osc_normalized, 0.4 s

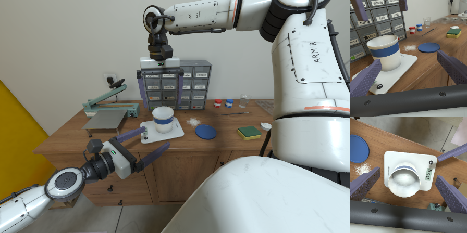R 463 -338 1011, 2 -1 -100, 56 83 0, 128. L 416 -240 911, 7 -98 -18, -100 -7 0, 128. Camera 130 -63 1240, 56 -59 -58, -72 -69 0

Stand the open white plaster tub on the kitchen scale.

[-0.025, 0.021, 0.020, 0.000, 0.000, 0.000, -1.00, -0.001, 0.000, 0.000, 0.000, 0.000, 0.000, -1.00]
